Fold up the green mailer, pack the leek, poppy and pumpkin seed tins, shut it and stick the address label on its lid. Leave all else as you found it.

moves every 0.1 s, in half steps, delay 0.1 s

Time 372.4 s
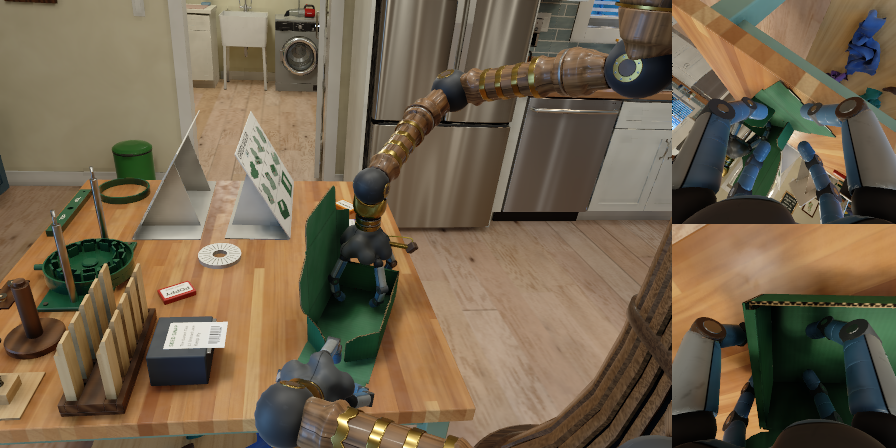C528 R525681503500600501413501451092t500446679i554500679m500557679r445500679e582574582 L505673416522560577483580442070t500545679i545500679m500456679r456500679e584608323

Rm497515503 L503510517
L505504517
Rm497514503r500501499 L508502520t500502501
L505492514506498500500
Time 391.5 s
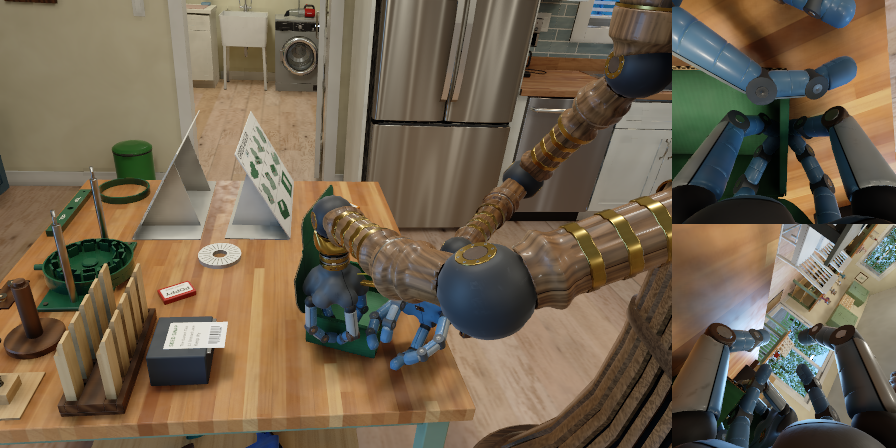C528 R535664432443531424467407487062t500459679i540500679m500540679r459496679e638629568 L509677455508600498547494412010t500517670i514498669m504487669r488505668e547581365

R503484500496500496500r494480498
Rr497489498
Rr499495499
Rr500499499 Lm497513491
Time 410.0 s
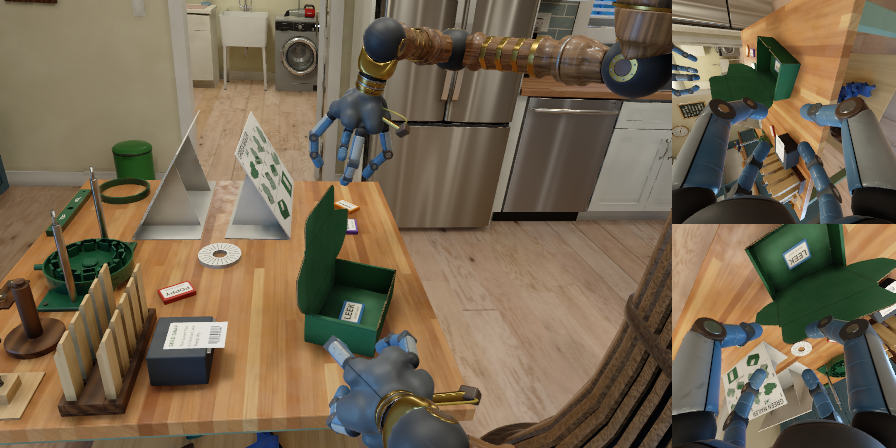C528 R509602509478597511403479493090t500446679i555500679m500555679r445500679e580549589 L518640391485549586576562478070t500544678i544500679m500455679r455500679e627614303

B508458542
B511450550
B512444557
B513439561
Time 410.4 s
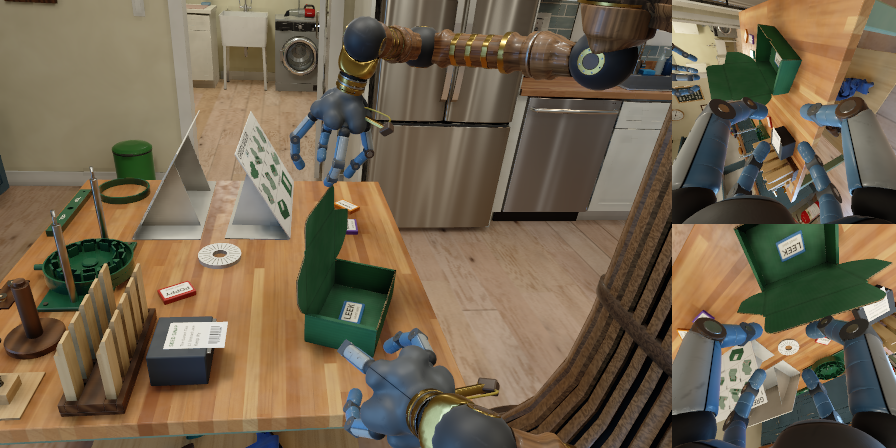C528 R495602505477597507405479477090t500446679i555500679m500555679r445500679e552549596 L523640391472549582578562490070t500544678i544500679m500455679r455500679e646614321

R501500499 B514437563
B515437564
B514440562
B512444557
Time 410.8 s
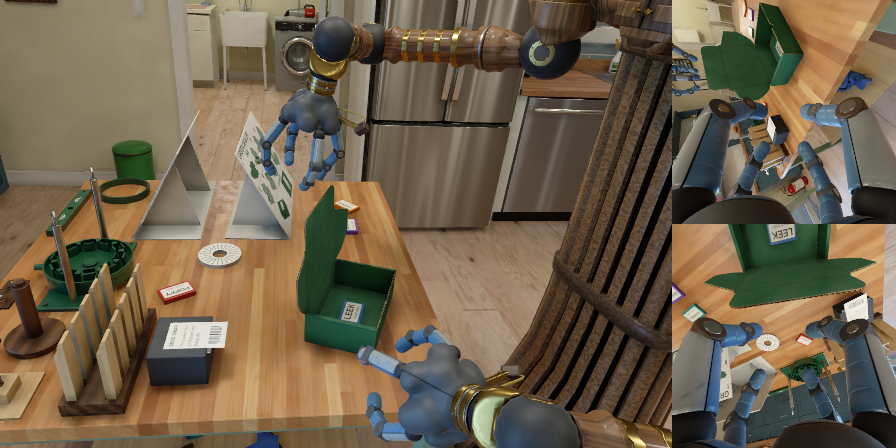C528 R482602499476597503410479461090t500446679i555500679m500555679r445500679e527549597 L528640391458549576579562504070t500544678i544500679m500455679r455500679e660614340

B510450551
B509457543
B507467533
B504478523
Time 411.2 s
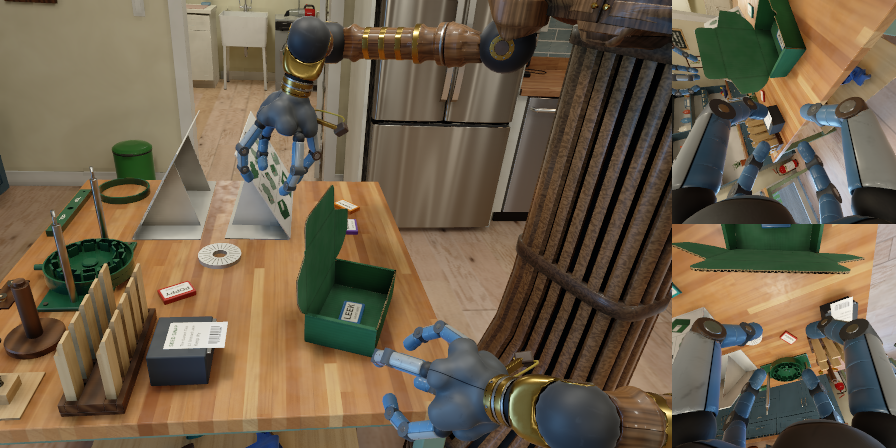C528 R471602492476597499417479449090t500446679i555500679m500555679r445500679e499549595 L533640391447549569577562515070t500544678i544500679m500455679r455500679e672614362

B502489512
hold
hold
hold
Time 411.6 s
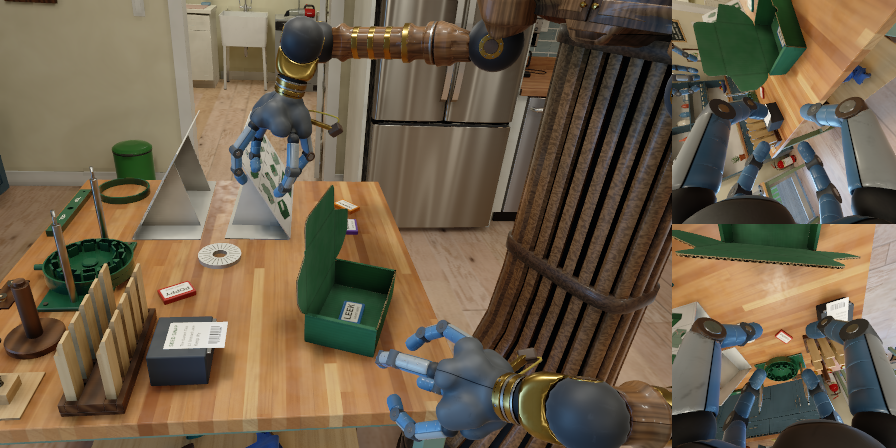C528 R469602489476597498418479446090t500446679i555500679m500555679r445500679e492549593 L534640391445549568577562517070t500544678i544500679m500455679r455500679e674614368

hold
hold
R456500509t500496500i503500500m500503500r497500500
R413498514497498500500t500493500i507500500m500507500r493500500
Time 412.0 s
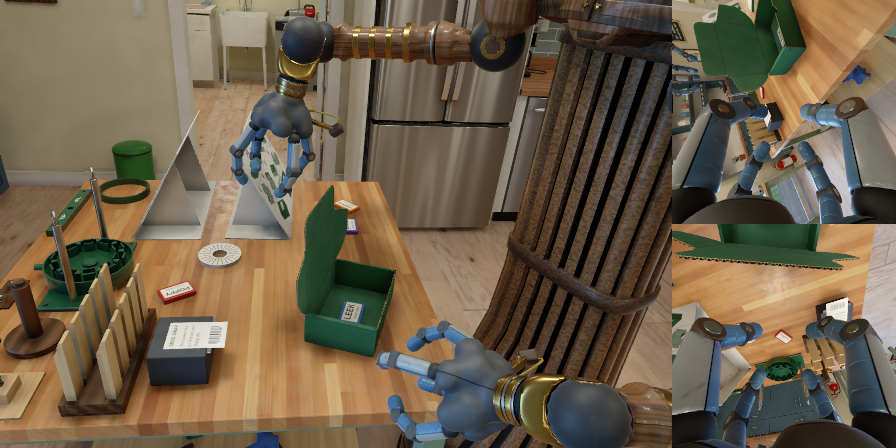C528 R469602489476597498418479446090t500445679i555500679m500555679r445500679e492549593 L534640391445549568577562517070t500544678i544500679m500455679r455500679e674614368

R396498517e501498504
R395498515497498500500e499494499
R395498515496498501500e496496490
R396502517496498501500e496504487
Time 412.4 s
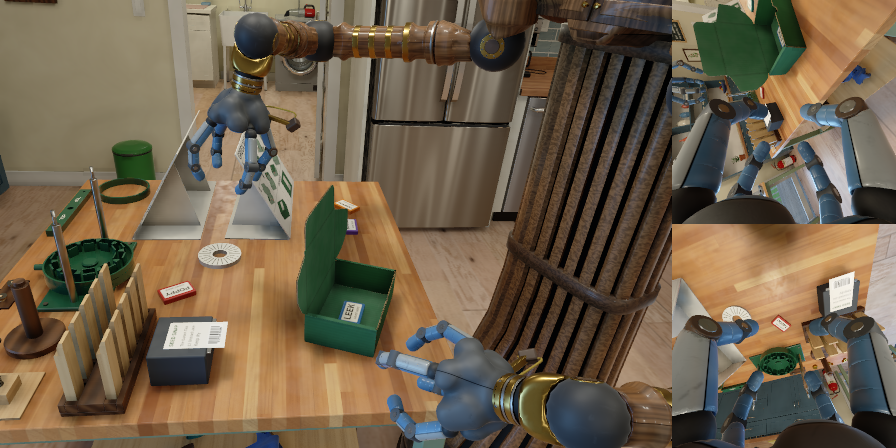C528 R446603492477597497419479445103t500439679i561500679m500561679r439500679e492549594 L534640391445549568577562517070t500544678i544500679m500455679r455500679e674614368

R398508515496498501500e495504483
R401522515497498500500e491508470
R411542514499498499500e492516469
R423562510499498499500
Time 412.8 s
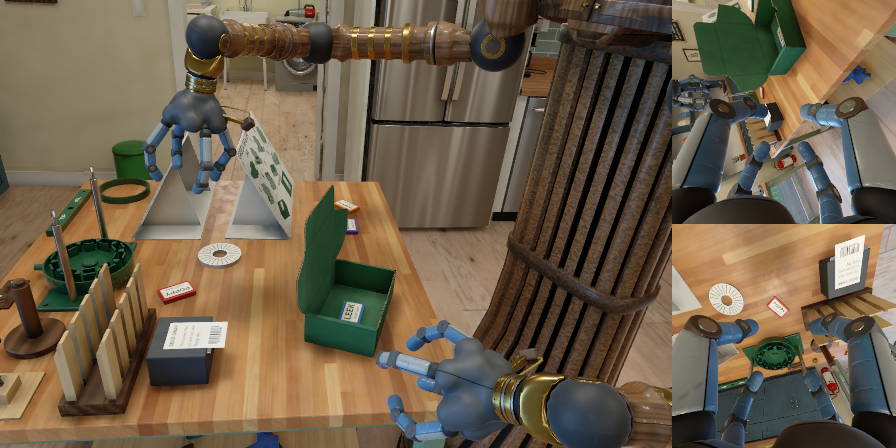C528 R423606496480598494419480444103t500439679i561500679m500561679r438500679e491549590 L534640391445549568577562517070t500544678i544500679m500455679r455500679e674614368

R443580508500500497500
R465594507501500496500
R482602504503500494500e499546465
R493604501503500494500e501542466
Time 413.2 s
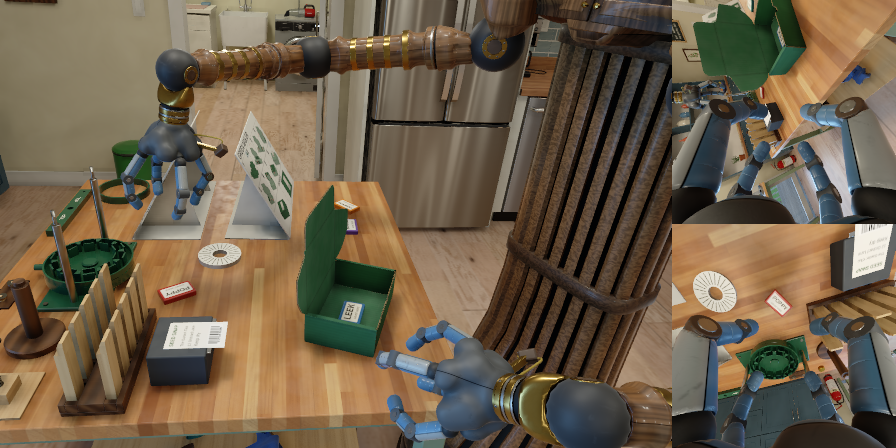C528 R412625497485599495419484444103t500439679i561500679m500561679r438500679e490557583 L534640391445549568577562517070t500544678i544500679m500455679r455500679e674614368

R499604499502500493500e503548463
R500604500502500493500e503548460
R503604500502500493500
R503596500503500494500
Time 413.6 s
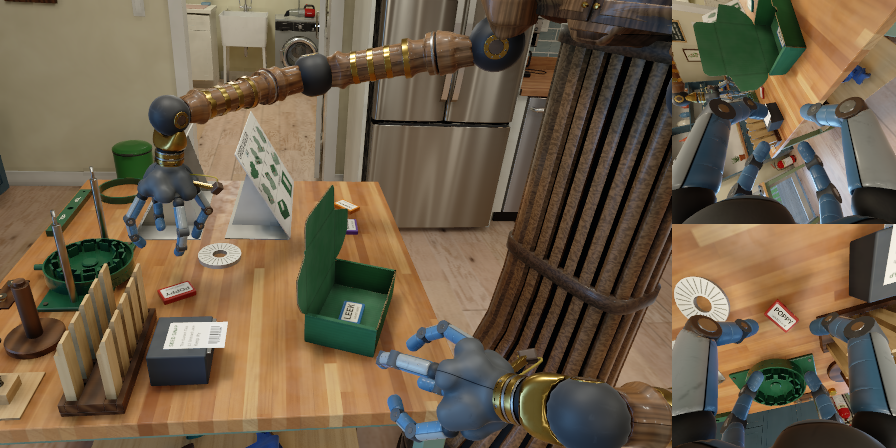C528 R411648497491600497418491443103t500439679i561500679m500561679r438500679e490567576 L534640391445549568577562517070t500544678i544500679m500455679r455500679e674614368

R503560500
hold
R501496501500500500500
R503496500500500500500
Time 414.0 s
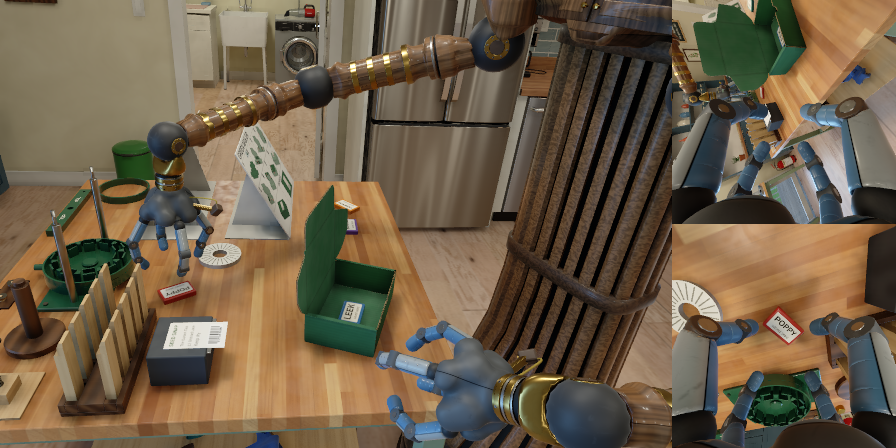C528 R412659497493600498418493443103t500439679i561500679m500561679r438500679e491573571 L534640391445549568577562517070t500544678i544500679m500455679r455500679e674614368

hold
R501506501500500500500
R501532499503498494500
R503558497503496489500
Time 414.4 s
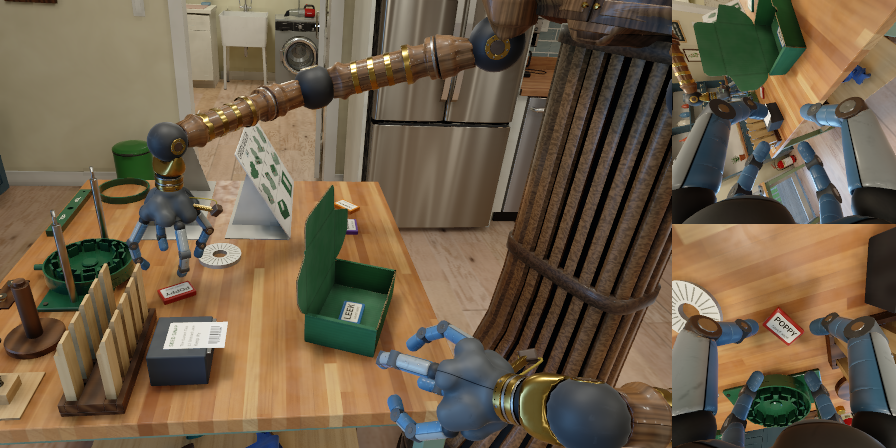C528 R412662497495600498418495443103t500439679i561500679m500561679r438500679e491574568 L534640391445549568577562517070t500544678i544500679m500455679r455500679e674614368

R503562497503498492500e501518441
R503552500
R503544500
R503542503500500500500
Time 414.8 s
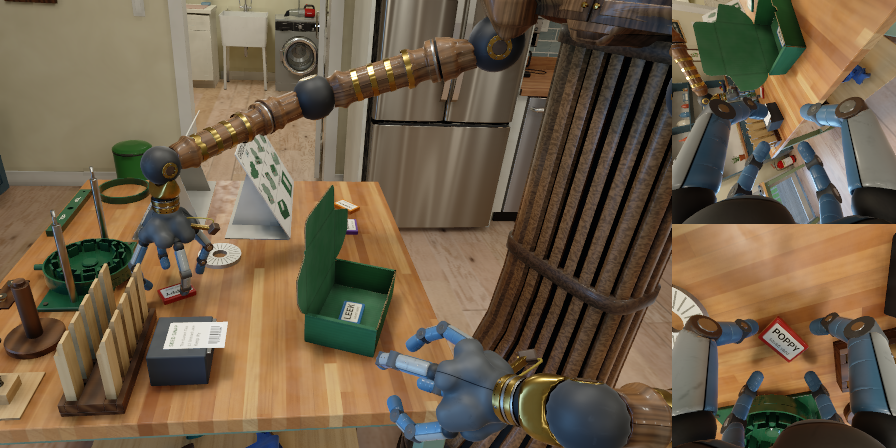C528 R412674496500600500418500442103t500439679i561500679m500561679r438500679e492577561 L534640391445549568577562517070t500544678i544500679m500455679r455500679e674614368

R501542501
R501540501
R503526503
hold
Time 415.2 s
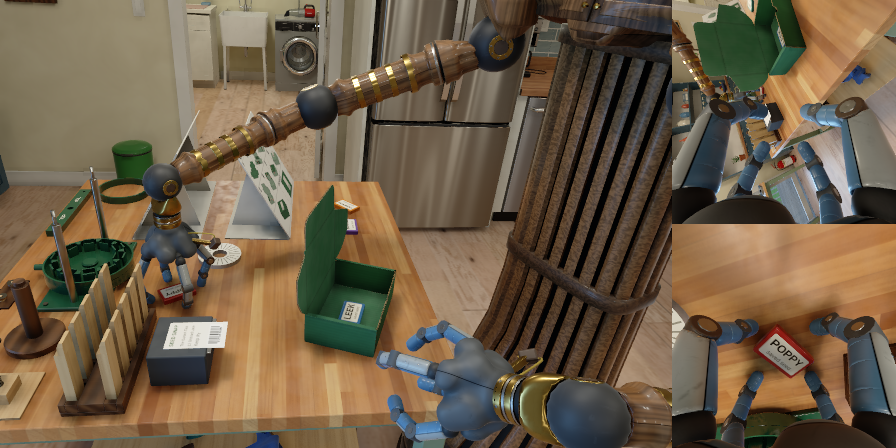C528 R412682496500600500419500442103t500439679i561499679m500561679r439500679e493582556 L534640391445549568577562517070t500544678i544500679m500455679r455500679e674614368

hold
Rt500499500
Rt500503500i498500500m500497500r503500500
Rt500509500i492500500m500492500r508500500
Rt500512500i488500500m500488500r512500500
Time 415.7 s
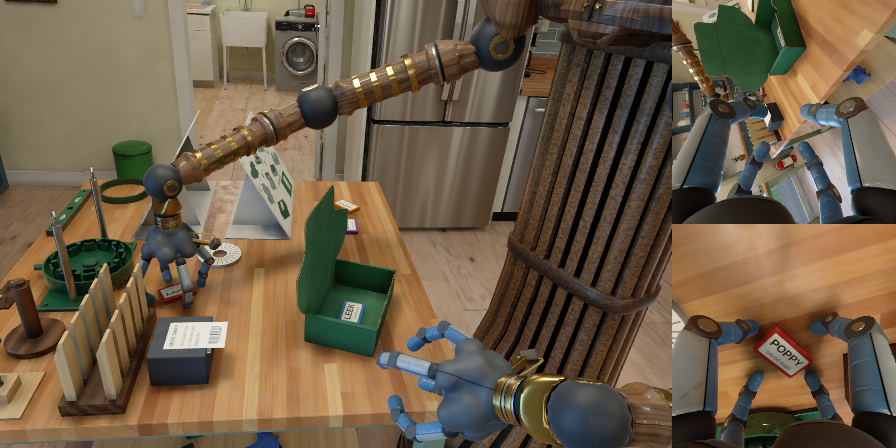C528 R412682496500600500419500442101t500440679i561500678m500561679r439500679e493582556 L534640391445549568577562517070t500544678i544500679m500455679r455500679e674614368

Rt500512500m500488500r512500500
Rt500512500i489500500m500488500r512500500
Rt500513500i489500500m500488500r512500500
R503506500t500509500i489500500m500492500r512500500
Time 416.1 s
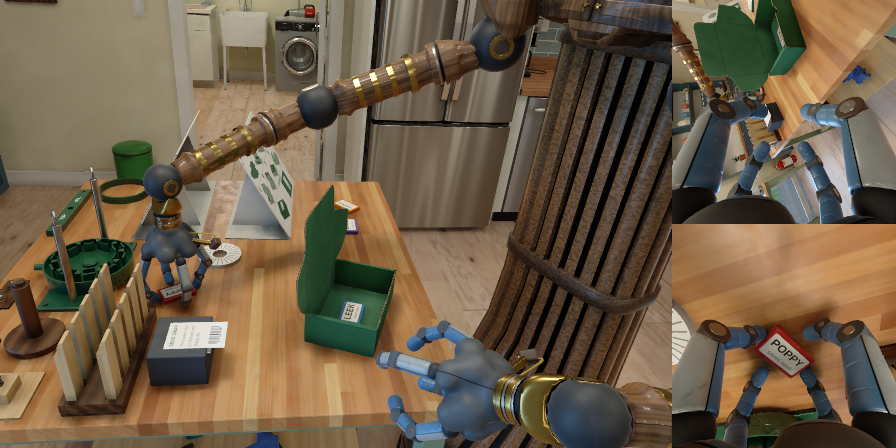C528 R412682496500600500419500442077t500452679i548500679m500549679r452500679e493582556 L534640391445549568577562517070t500544678i544500679m500455679r455500679e674614368

Rt500500499i489500500m500500499r512500500
Ri489500500r512500500
Ri488500500r511500500
Rt500506499i498500499m500494499r502500499
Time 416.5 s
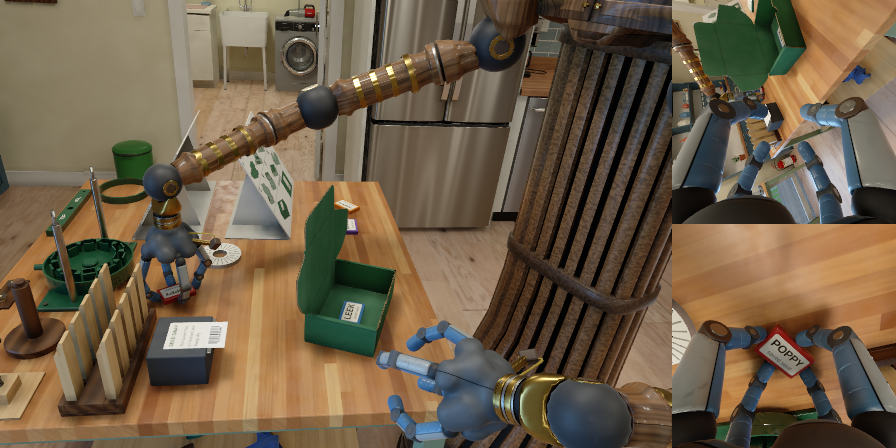C528 R412682496500600500419500442077t500452679i536500679m500549679r466500679e493582555 L534640391445549568577562517070t500544678i544500679m500455679r455500679e674614368

Rt500513496i492501495m500484496r507500495
Rt500518494i484501491m500477493r516500491
Rt500518494i482500491m500475492r518500491
hold
Rm501476492
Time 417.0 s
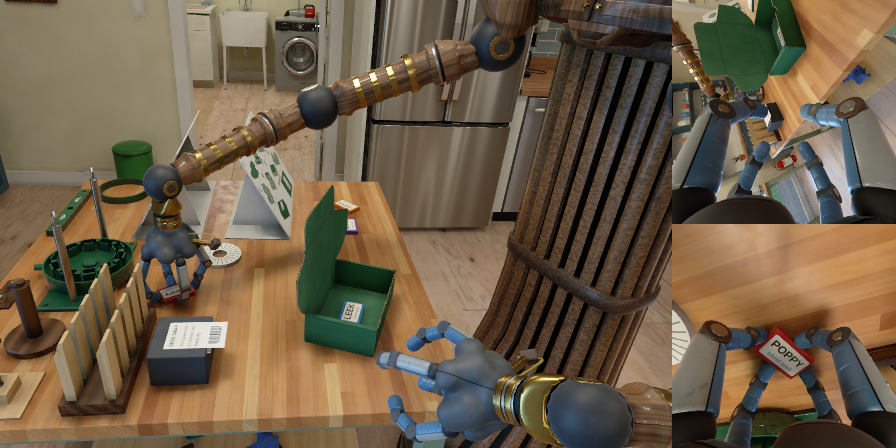C528 R412682496500600500419500442074t500455679i534500677m500548678r468500677e493582555 L534640391445549568577562517070t500544678i544500679m500455679r455500679e674614368

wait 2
R503460503
R503418503e487462532
R503392503e485452537
R508392503499500501500e487454535
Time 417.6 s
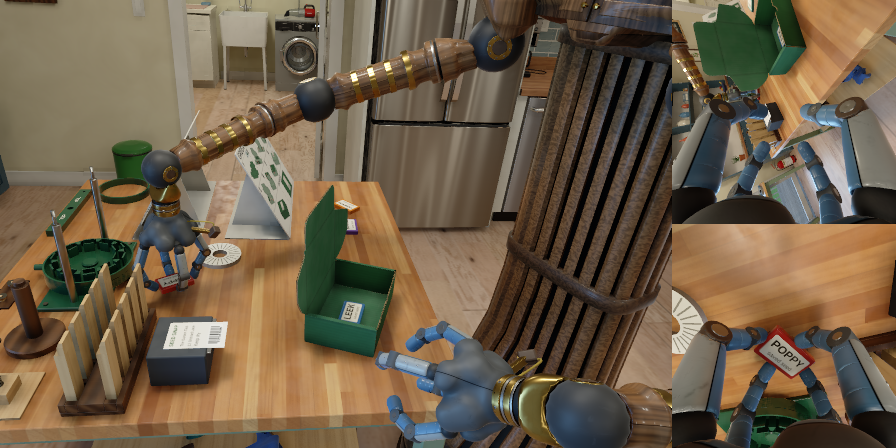C528 R412668496499600500418499442074t500455679i534500677m500548678r468500677e491576563 L534640391445549568577562517070t500544678i544500679m500455679r455500679e674614368

R513392502499500504500e491458539
R516394502498500507500e494460542
R518396502497500508500e495458544
R518396502496500507500e497456540
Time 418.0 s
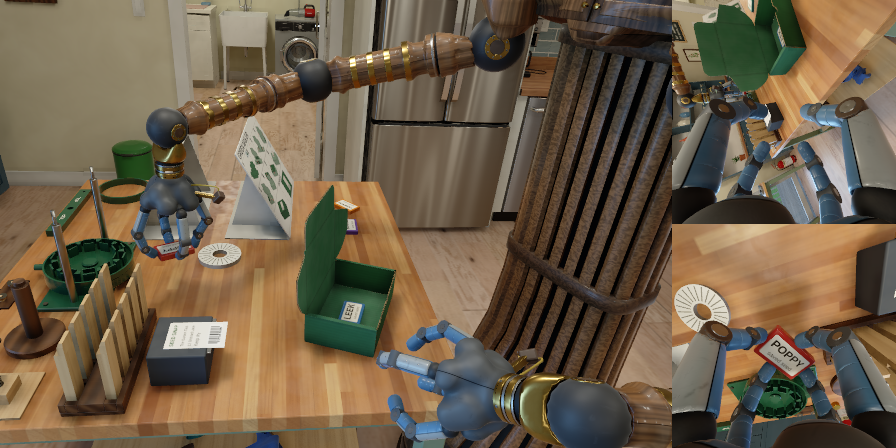C528 R414649496494600499419495442074t500455679i534500677m500548678r468500677e490569572 L534640391445549568577562517070t500544678i544500679m500455679r455500679e674614368

R520394503496500507500e495458532
R521394502496500507500e498456533
R525396500496500507500e497458525
R531398500498500507500e501458527
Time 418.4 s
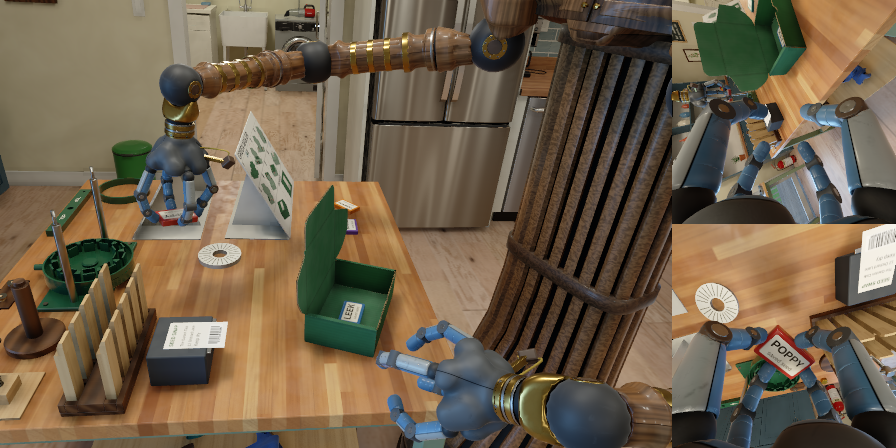C528 R418627496487599496419487442074t500455679i534500677m500548678r468500677e490560582 L534640391445549568577562517070t500544678i544500679m500455679r455500679e674614368

R544406499497500506500e502460528
R558412497496500504500
R572428497496502504500
R585444493497502503500
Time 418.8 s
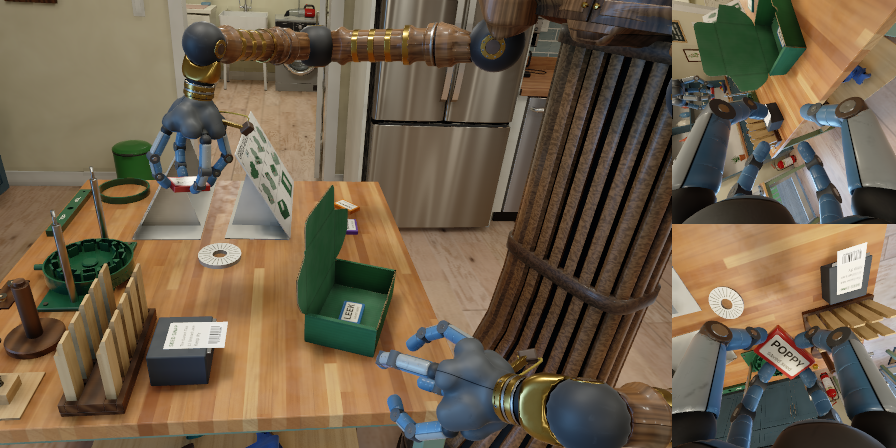C528 R430606495481598493420481444074t500455679i534500677m500548678r468500677e492551592 L534640391445549568577562517070t500544678i544500679m500455679r455500679e674614368

R593462493497502500500e507490521
R601476492
R603490492497502497500
R605498490497504497500
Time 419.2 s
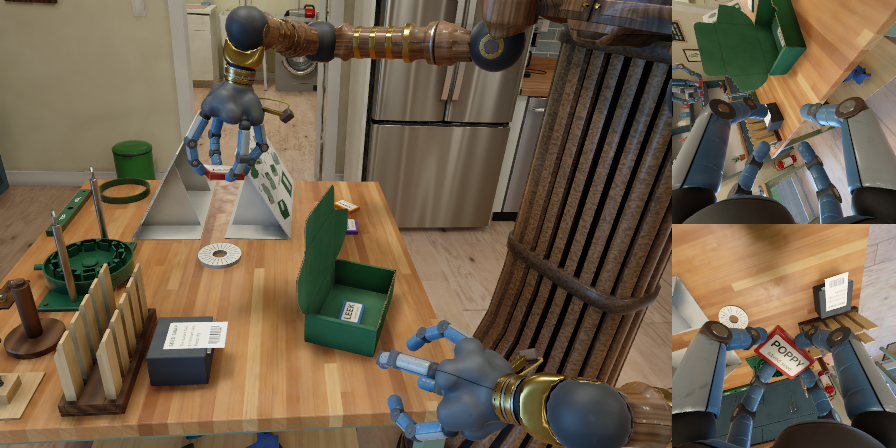C528 R449600493480598492419479445074t500455679i534500677m500548678r468500677e493550597 L534640391445549568577562517070t500544678i544500679m500455679r455500679e674614368

R603500492497504497500e505512511
R606502492497502494500e503508503
R606502492497502494500e501512499
R605502490497502497500e500514497
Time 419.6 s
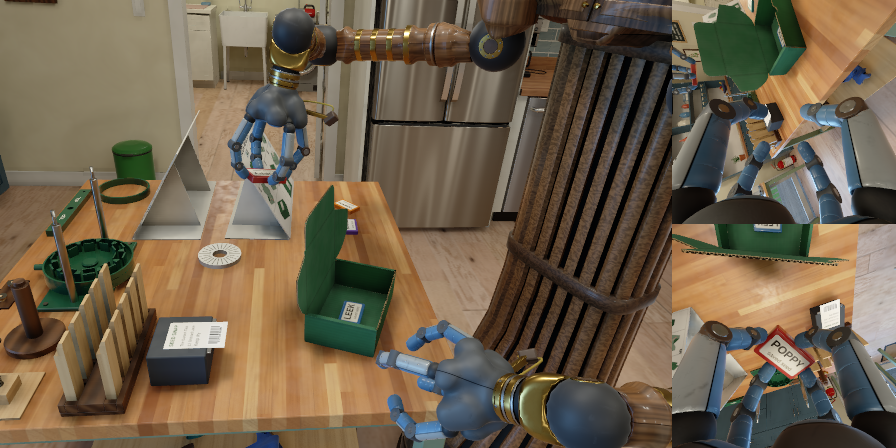C528 R471600491482598490418479447074t500455679i534500677m500548678r468500677e495552600 L534640391445549568577562517070t500544678i544500679m500455679r455500679e674614368

R603502492497502497500e499514493
R603502492499502496500m500476492r516500493e495512486
R605502490497502494500e493512479
R606502489497502494500e489486480
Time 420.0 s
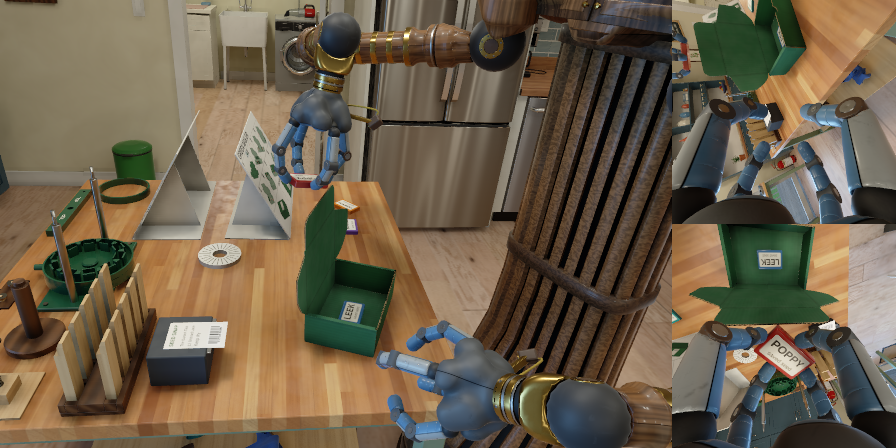C528 R493601489482598488416478450074t500455679i534500677m500548678r468500678e495555599 L534640391445549568577562517070t500544678i544500679m500455679r455500679e674614368

R606504492497502497500e486464480
R603512492497502497500e486480469
R595532492499502496500e488516464
R578554491499502496500e494538462
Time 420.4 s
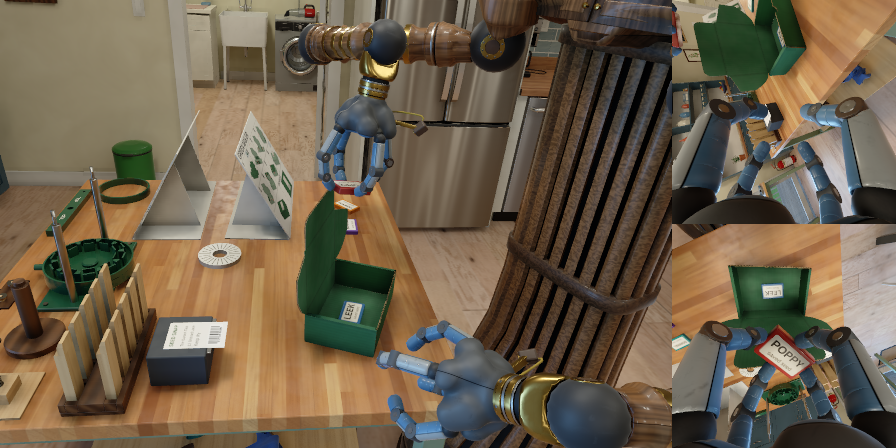C528 R515603486483598486415478452074t500455679i534500677m500548678r468500678e492551594 L534640391445549568577562517070t500544678i544500679m500455679r455500679e674614368

R550578491e500554477
R523592492e507560493
R504598496499500499500e514560506
R494598497e517556512
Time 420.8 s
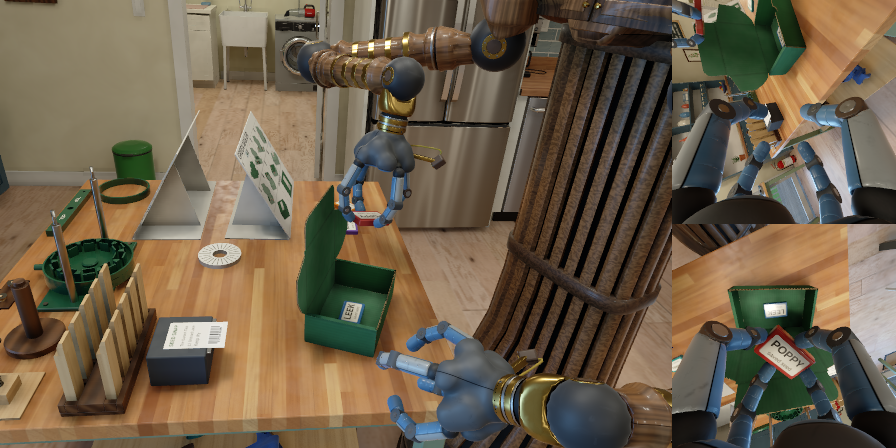C528 R524624483485598486414480453074t500455679i534500677m500548678r468500678e493564588 L534640391445549568577562517070t500544678i544500679m500455679r455500679e674614368

R489598497e518552513
R487598496e518550510
R486598497e520548509
R487590498e520544506
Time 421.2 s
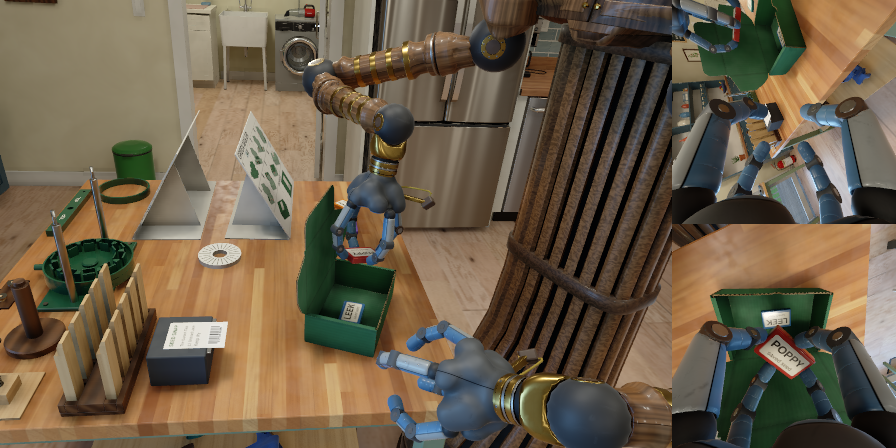C528 R521644482485598486414480453074t500455679i534500677m500548678r468500678e495573590 L534640391445549568577562517070t500544678i544500679m500455679r455500679e674614368

R492556500e511524503
R499518501e504508501
hold
hold
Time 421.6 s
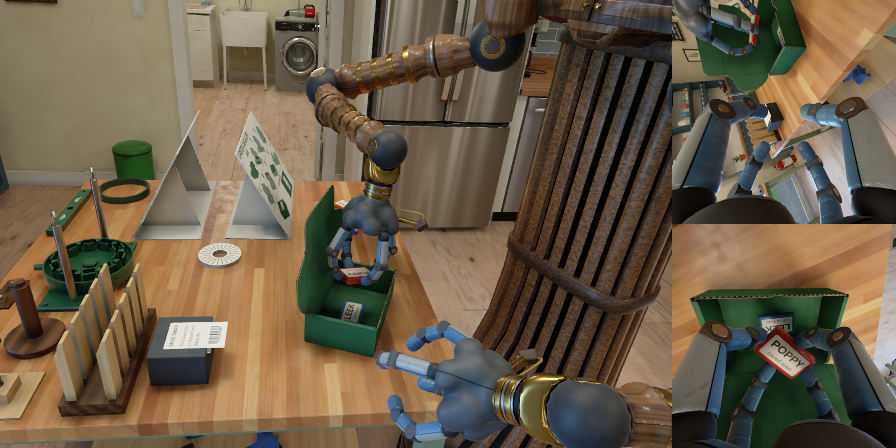C528 R520654482485598486414480453074t500455679i534500677m500548678r468500678e498579590 L534640391445549568577562517070t500544678i544500679m500455679r455500679e674614368

hold
hold
R499540501509500492500i484500493
R497582500519500482500
R496594499519502479500e501532458
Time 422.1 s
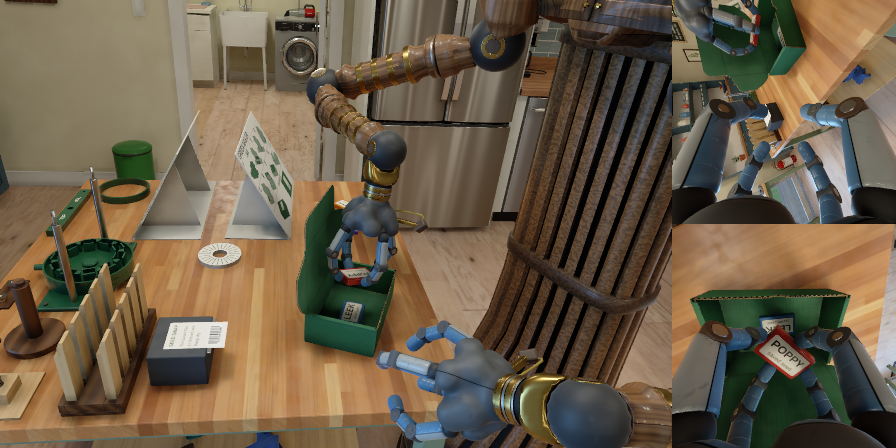C528 R520657482487598488414483452074t500455679i534500677m500548678r468500678e498580589 L534640391445549568577562517070t500544678i544500679m500455679r455500679e674614368

R497584500516502482500e502528465
R499564501e506524477
R503542503
R503520503500500500500
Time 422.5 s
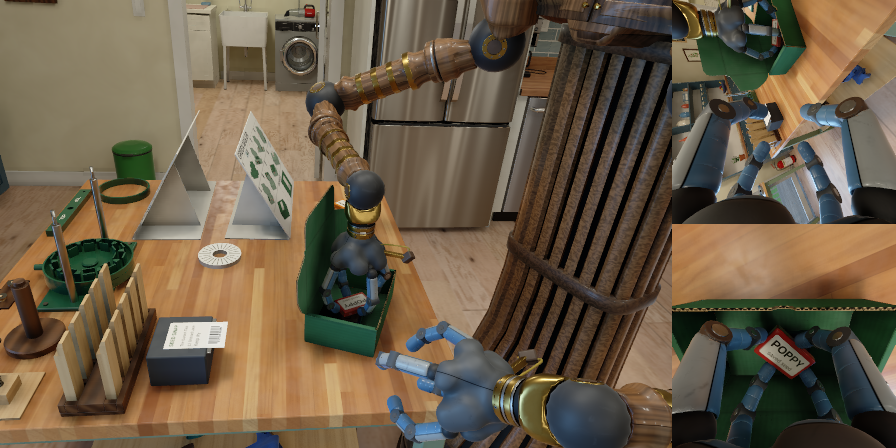C528 R519676482500600500412500452074t500455679i534500677m500548678r468500678e499586582 L534640391445549568577562517070t500544678i544500679m500455679r455500679e674614368

hold
hold
hold
R501500501
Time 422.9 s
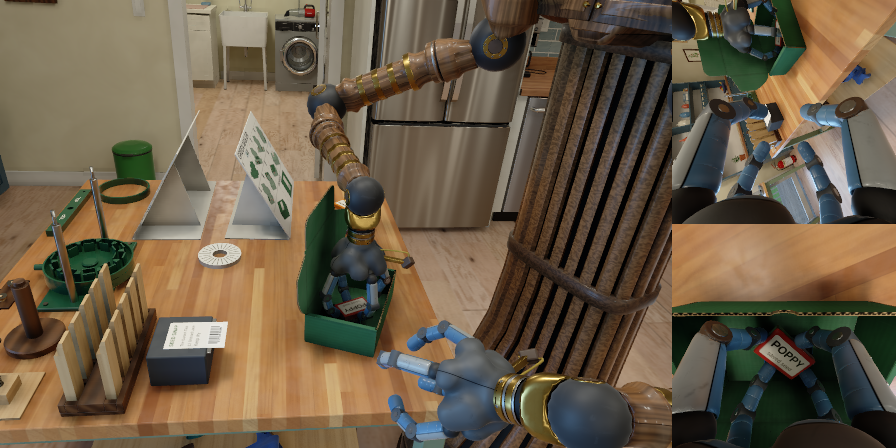C528 R520678482500600500412500452074t500455679i534500677m500548678r468500678e499587582 L534640391445549568577562517070t500544678i544500679m500455679r455500679e674614368

hold
hold
R500500503
R501498501
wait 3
Rt500516494i485500493r514500493
Rt500508498i492500497m500488497r507500497
Rt500499500i500500501m500500501r500500501
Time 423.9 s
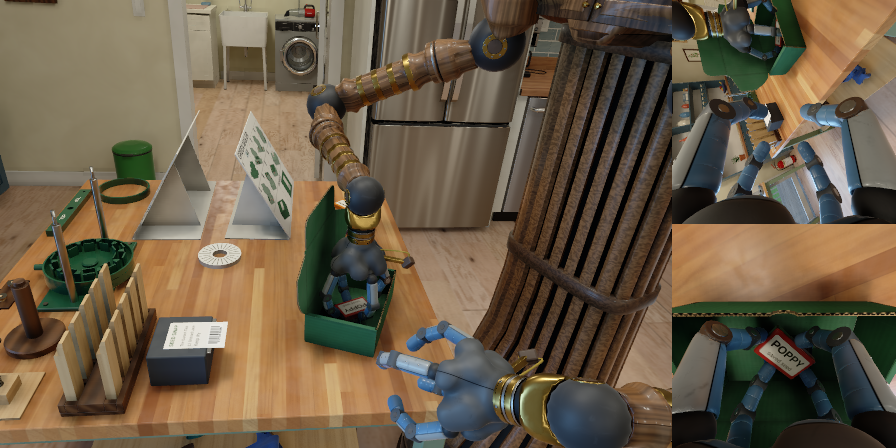C528 R520678482500600500412500452075t500454679i534500678m500549679r467500678e499587582 L534640391445549568577562517070t500544678i544500679m500455679r455500679e674614368

Ri501500500m500501500r499500500
Rt500499500i502500500m500501500r499500500
Rt500498499i502500499m500502499r498500499
Rt500497500i503500500m500503500r497500500
Rt500490500i514500500m500510500r485500500
Rt500490500i518500501m500511500r479500501
Rt500494500i516500501m500507500
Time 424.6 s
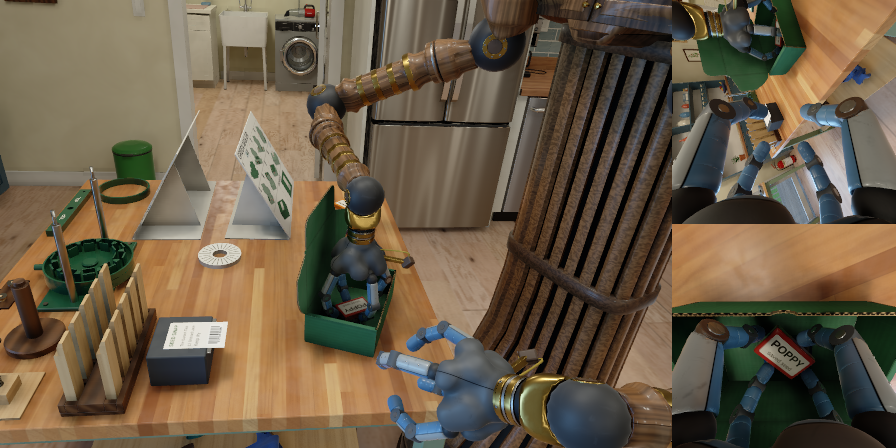C528 R520678482500600500412500452085t500449679i540500678m500554679r462500678e499587582 L534640391445549568577562517070t500544678i544500679m500455679r455500679e674614368

Rt500499500m500501500r488500501
Rm500497500
Ri502500500m500496500r498500500
hold
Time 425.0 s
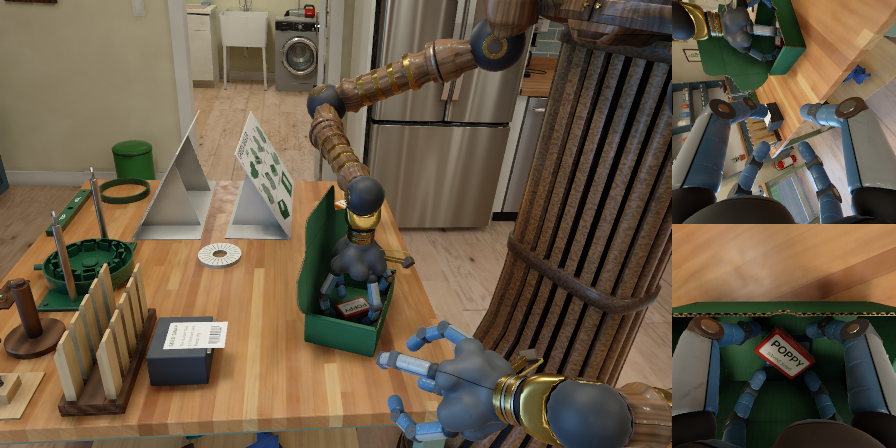C528 R520678482500600500412500452097t500443679i555500679m500560679r444500679e499587582 L534640391445549568577562517070t500544678i544500679m500455679r455500679e674614368

hold
R500468503499500501500
R501434504497500503500
R507418504491498508500e490466515
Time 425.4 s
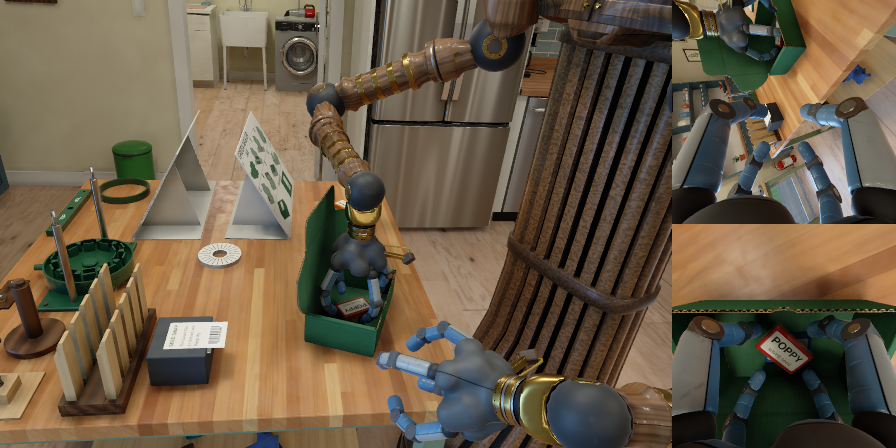C528 R519673482499600499412499452094t500443679i557500679m500557679r443500679e499586582 L534640391445549568577562517070t500544678i544500679m500455679r455500679e674614368

R513416502486498514500e491466522
R516416502483500517500e495472524
R514422500481500518500e500478523
R510452502489500511500
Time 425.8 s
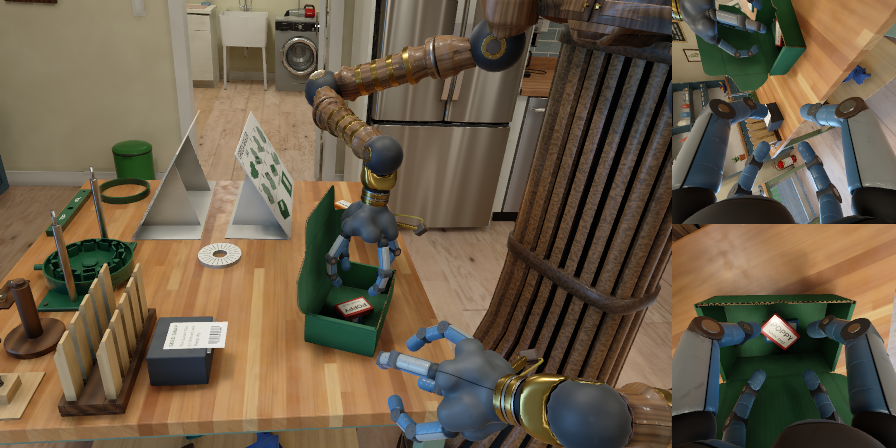C528 R522653481487598487414482453094t500443679i557500679m500557679r443500679e497578589 L534640391445549568577562517070t500544678i544500679m500455679r455500679e674614368

hold
hold
hold
B500500499
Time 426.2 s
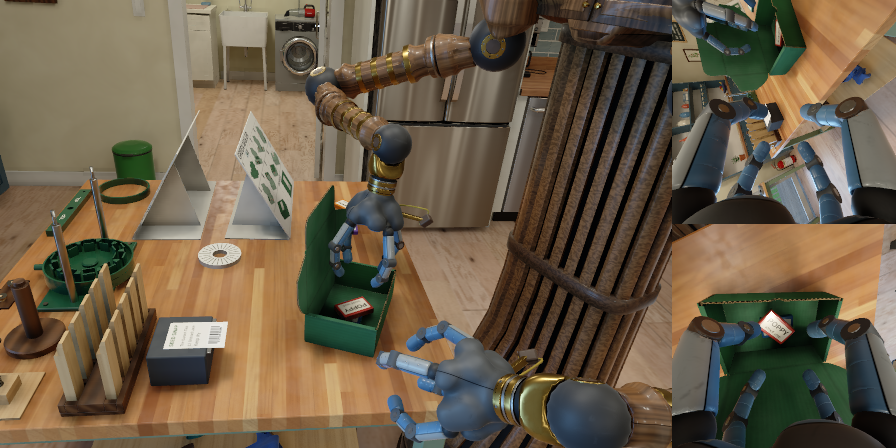C528 R522651481485598485414480453094t500443679i557500679m500557679r443500679e497578589 L534640391445549568577562517070t500544678i544500679m500455679r455500679e674614368

B497504493
B491512482
B485520468
B480528456
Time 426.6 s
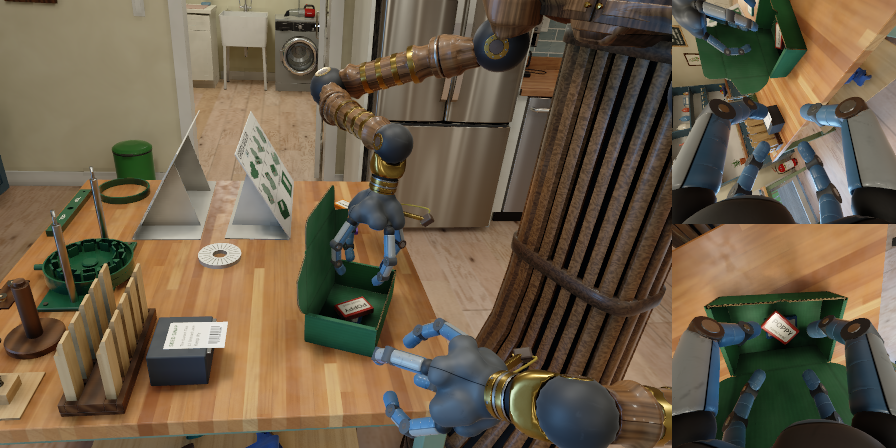C528 R524651484485598486412480456094t500443679i557500679m500557679r443500679e502578592 L533640394448549570578561514070t500544678i544500679m500455679r455500679e673614366

B476535446
B472540438
B470544431
B469547427
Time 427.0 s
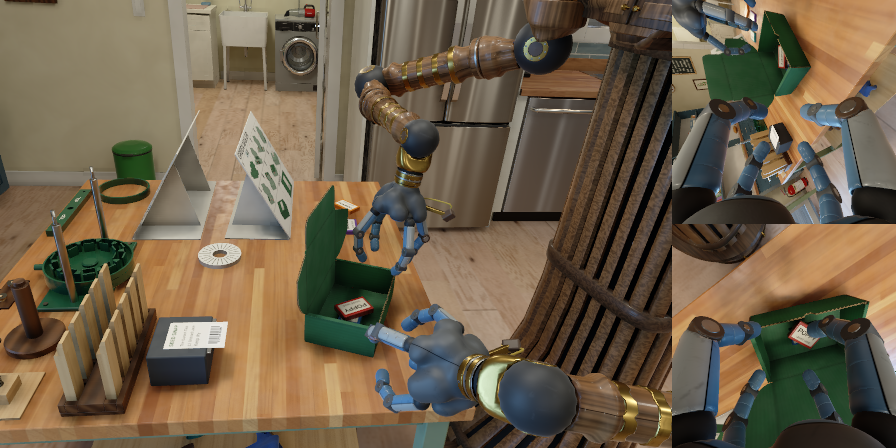C528 R539651496483598489406480472094t500443679i557500679m500557679r443500679e532578605 L532640405461549578579562501070t500544678i544500679m500455679r455500679e665614355

B468548425
B468547426
B470545429
B472541435
